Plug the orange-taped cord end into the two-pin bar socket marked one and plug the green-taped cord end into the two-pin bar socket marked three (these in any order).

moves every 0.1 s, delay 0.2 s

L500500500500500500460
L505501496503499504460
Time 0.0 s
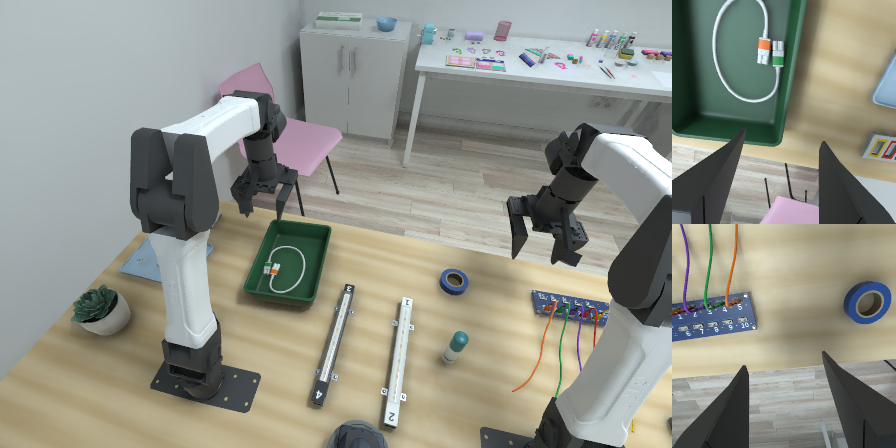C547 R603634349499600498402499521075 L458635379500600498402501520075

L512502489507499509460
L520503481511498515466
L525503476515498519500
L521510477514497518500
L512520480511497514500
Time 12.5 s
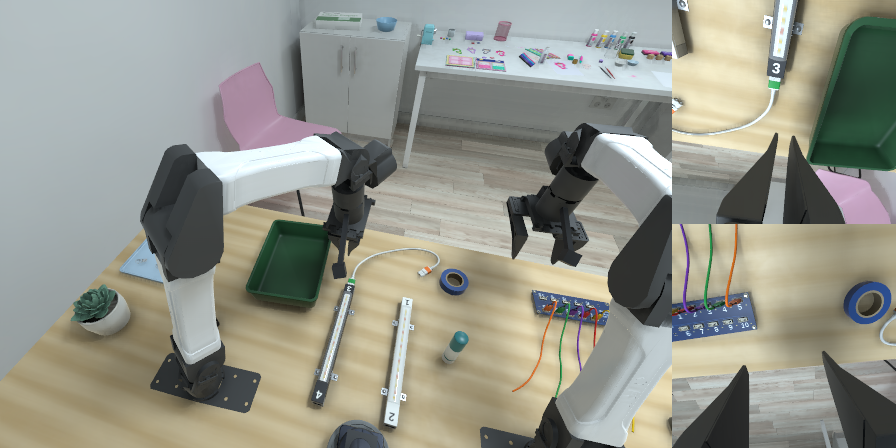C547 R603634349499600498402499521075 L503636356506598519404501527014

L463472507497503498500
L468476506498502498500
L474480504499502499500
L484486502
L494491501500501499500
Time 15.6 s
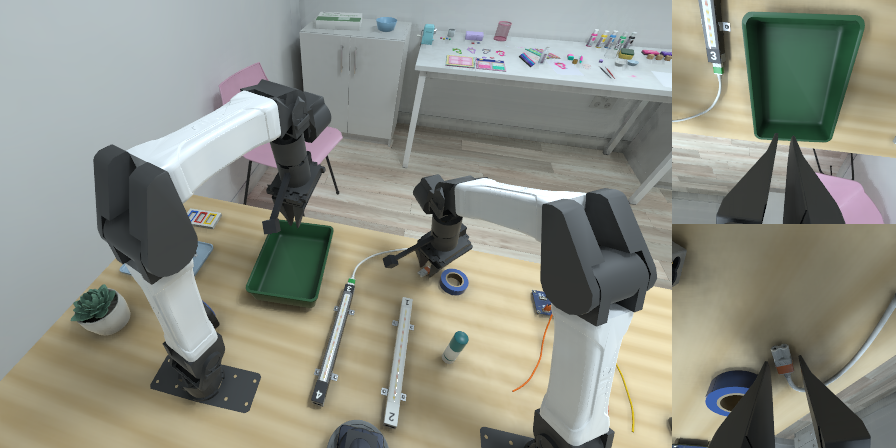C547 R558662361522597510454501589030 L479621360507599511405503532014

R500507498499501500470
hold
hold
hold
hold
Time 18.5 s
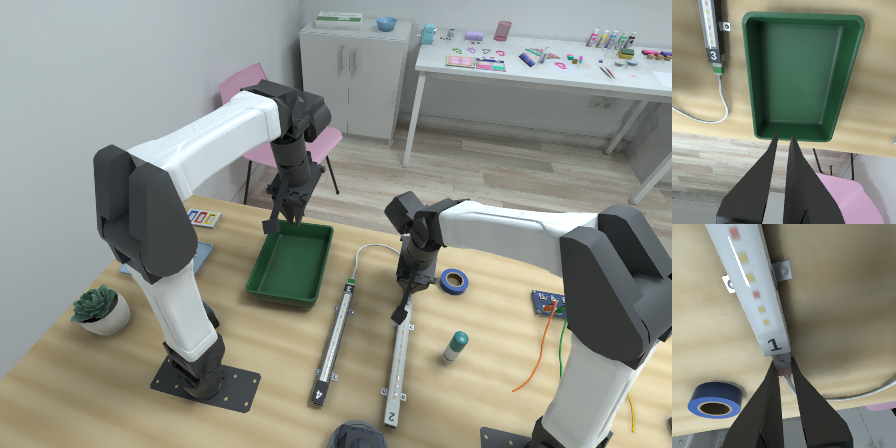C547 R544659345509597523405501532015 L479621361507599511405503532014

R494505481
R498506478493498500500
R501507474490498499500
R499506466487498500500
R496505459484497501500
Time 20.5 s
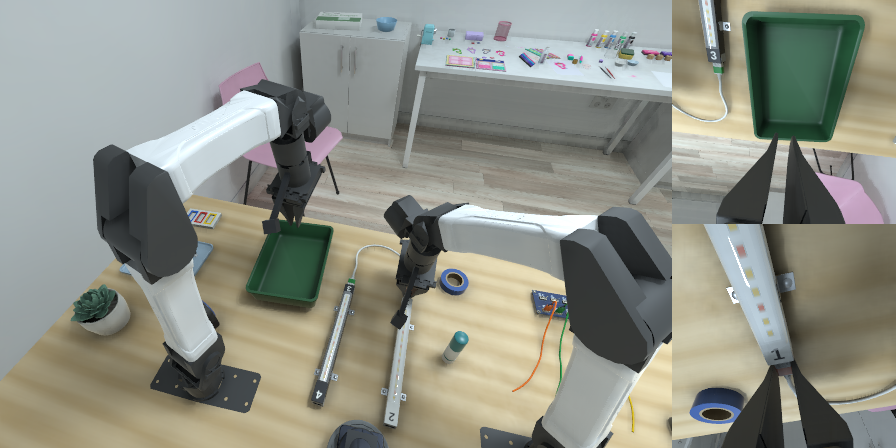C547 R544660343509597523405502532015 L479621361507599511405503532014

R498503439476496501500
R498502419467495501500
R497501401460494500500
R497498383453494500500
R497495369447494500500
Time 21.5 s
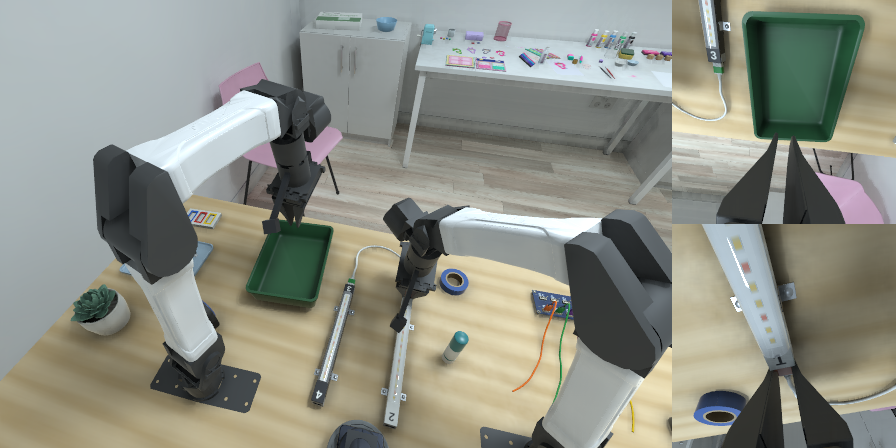C547 R545661340510597522405503531015 L479621361507599511405503532014

R495499406459497501500
R494504452477499502500
R497501490493502501500
R501496520506504501500
R503494527510505500500
R503494525509504500500
R501496513505502500500
R500499502500501500500
R500499500499501500500
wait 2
R499495502500501500512
R498490502501500501500
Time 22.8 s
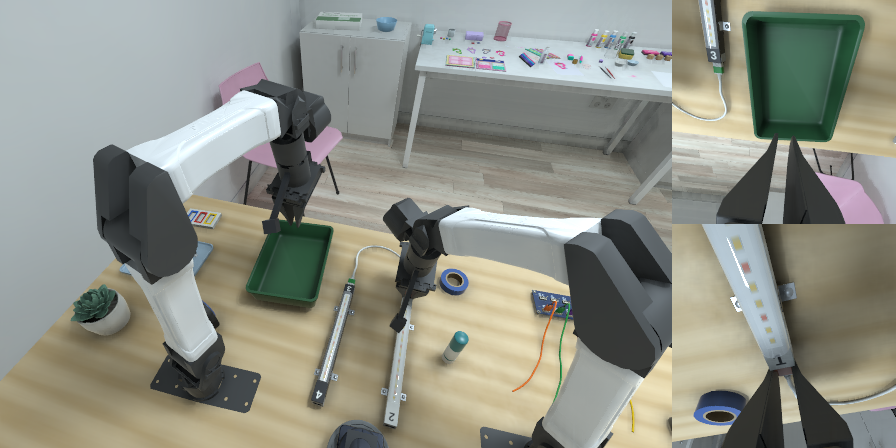C547 R544660343509597524405501533015 L479621361507599511405503532014

R498478501
R499465499
R502449500501499501500
R506442499500497502500
R514448496496493503500
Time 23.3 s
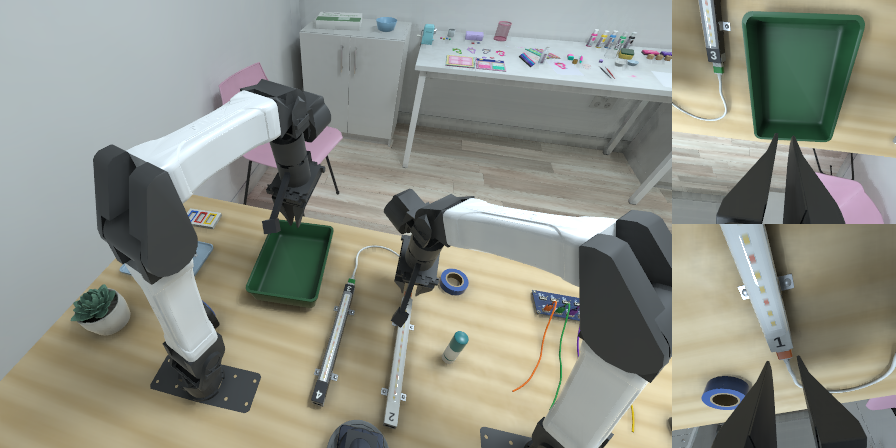C547 R544653342510597523405502532027 L479621361507599511405503532014

R524460494492490503500
R527473494490489502500
R524481494491489502500
R519485496493490502500
R516489497494492502500
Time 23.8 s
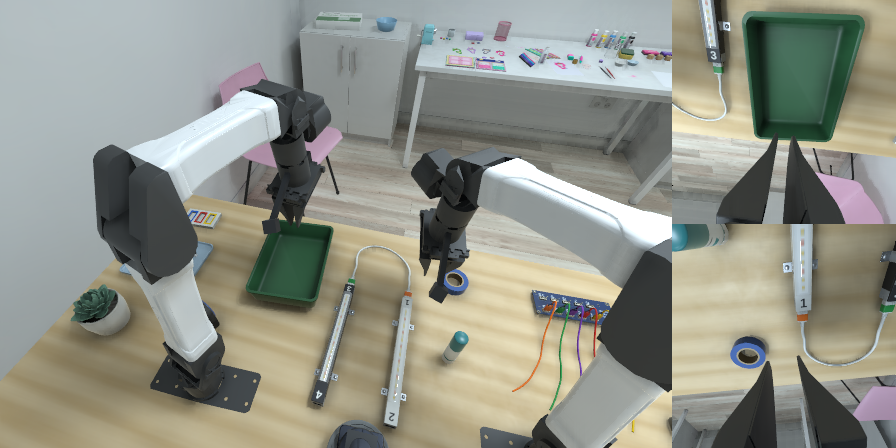C547 R553634340505599514402502519027 L479621361507599511405503532014

R510493499
R504497500498498501500
hold
hold
hold
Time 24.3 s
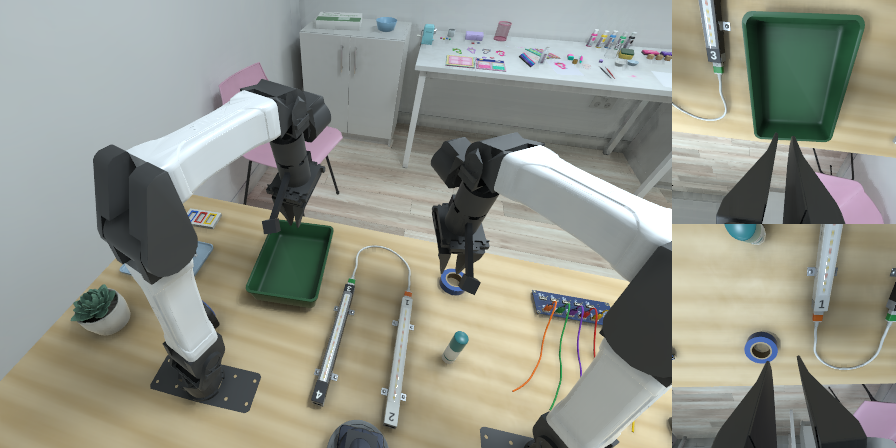C547 R558630339502600508401501510027 L479621361507599511405503532014

hold
hold
hold
hold
hold
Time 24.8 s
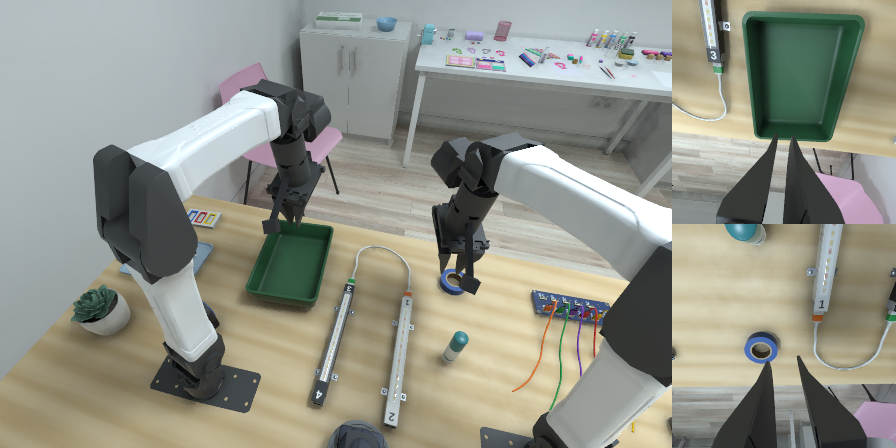C547 R558630339502600508401501510027 L479621361507599511405503532014

hold
hold
hold
hold
hold
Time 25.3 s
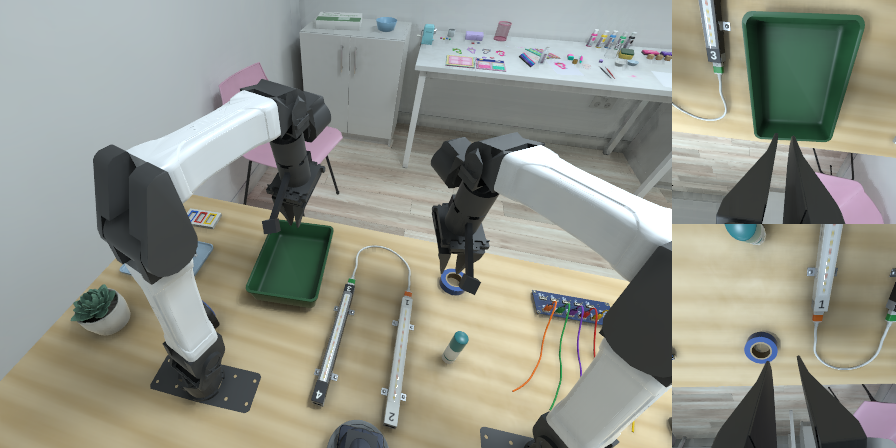C547 R558630339502600508401501510027 L479621361507599511405503532014

done
